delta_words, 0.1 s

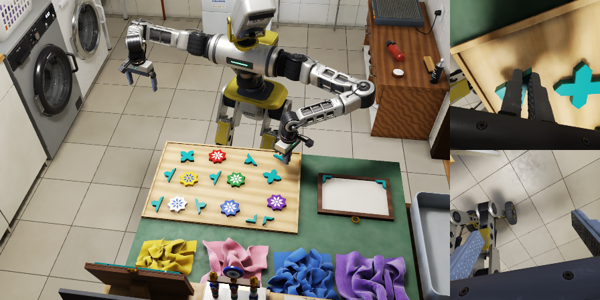R -393 1219 1565, 0 100 0, -91 0 42, 110. L 202 1364 1244, 0 100 0, -65 0 -76, 9. Base. Camera 1413, -2 72 69, 100 3 0

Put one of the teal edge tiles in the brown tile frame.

R right 0 L right 9 up 16 near 12 cw 6 close 9 B500500500
